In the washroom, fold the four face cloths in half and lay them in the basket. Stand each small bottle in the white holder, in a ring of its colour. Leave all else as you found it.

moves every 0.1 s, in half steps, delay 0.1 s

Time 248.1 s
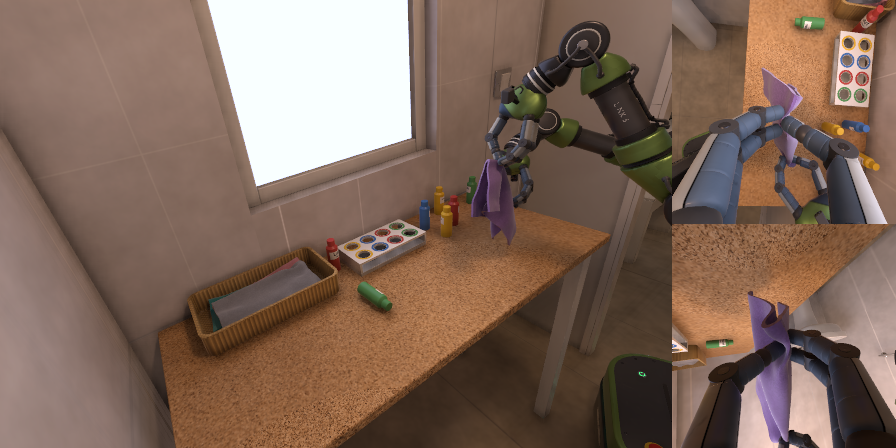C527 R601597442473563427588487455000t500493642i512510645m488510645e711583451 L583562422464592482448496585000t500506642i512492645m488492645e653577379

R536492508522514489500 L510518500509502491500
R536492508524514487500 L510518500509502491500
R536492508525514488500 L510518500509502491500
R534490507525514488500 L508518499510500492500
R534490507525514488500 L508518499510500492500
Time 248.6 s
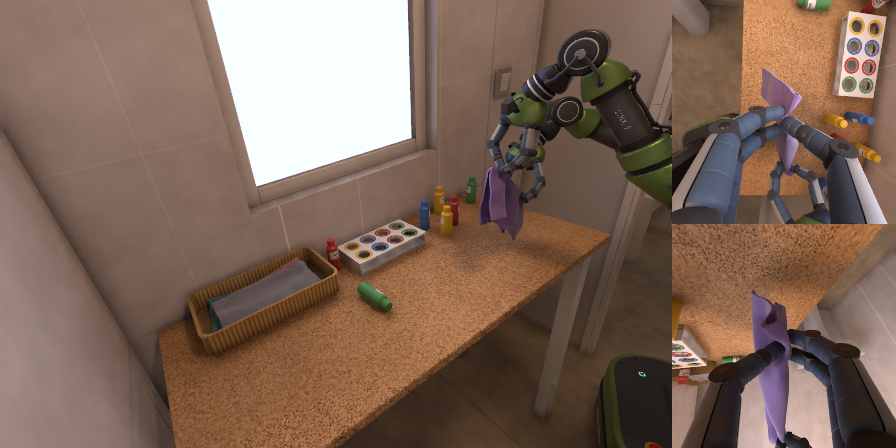C527 R609596444471577443582488444000t500493642i512510645m488510645e716585448 L584566422470595488448494585000t500506642i512492645m488492645e653579377

R533486506524514487500 L508518499509500491500
R534486504525514486500 L510518500509502491500
R532486503525514486500 L510520500509502491500
R529486503525514488500 L510518500509502491500
R528486502525514488500 L510518500509500491500
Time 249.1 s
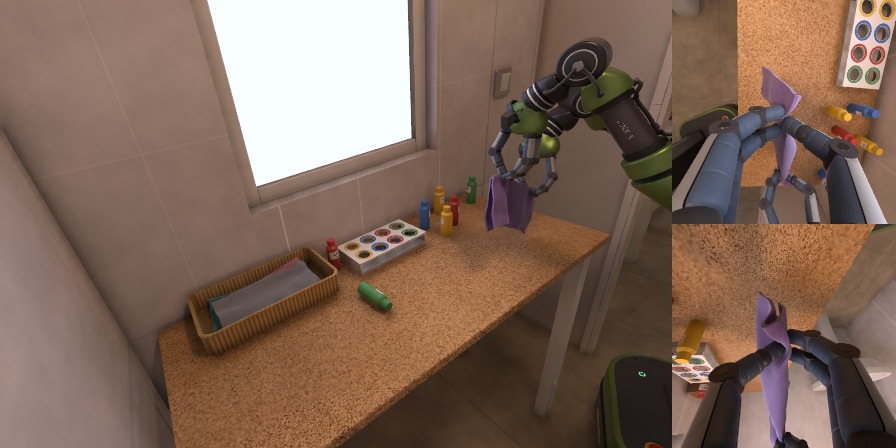C527 R616594446474589461574492433000t500493642i512510645m488510645e717586445 L586571423476597495448492585000t500506642i512492645m488492645e655580373

R526486501525516488500 L508518499509500491500
R527484499524514487500 L508518499509500491500
R526484498524514487500 L508518499510500492500
R523484499522514489500 L509516501510500492500
R520484499522514489500 L509516501509502491500
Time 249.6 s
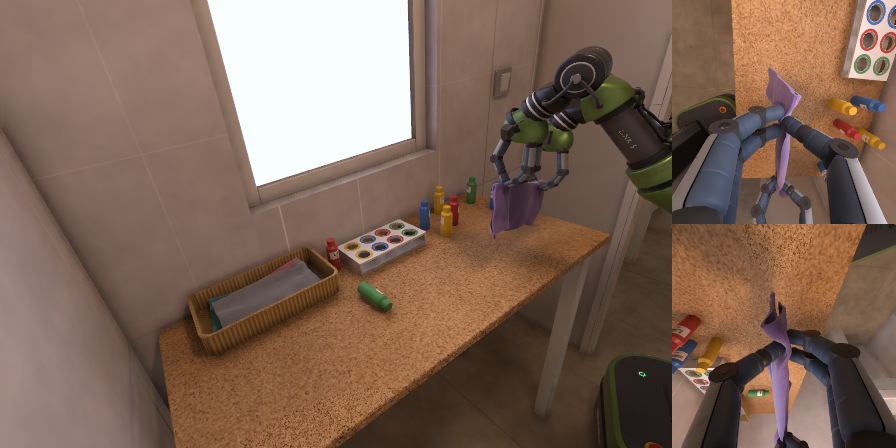C527 R621591447479596481566499425000t500493642i512509645m488510645e716585442 L588575423483598502448489585000t500506642i512492645m488492645e656582370

R518484498522512489500 L508516499507502493500
R518486498520512489500 L508516499507500493500
R517486497520512489500 L508514499507500493500
R517486497518512491500 L507514500507500493500
R515486496518510491500 L507514500506500495500
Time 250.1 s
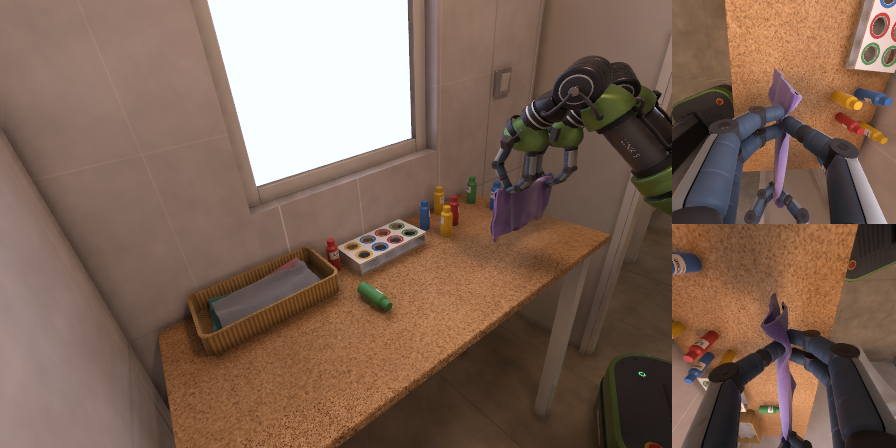C527 R625588447486599498558507419000t500493642i512509645m488510645e714584438 L589579423488599508448487584000t500506642i512492645m488492645e658583367

R512488496517510490500 L507514500506500495500
R511488495516508491500 L507510500506500495500
R509488497515508493500 L506508499
R509492497 L504506501502502497500
R506494499504504498500
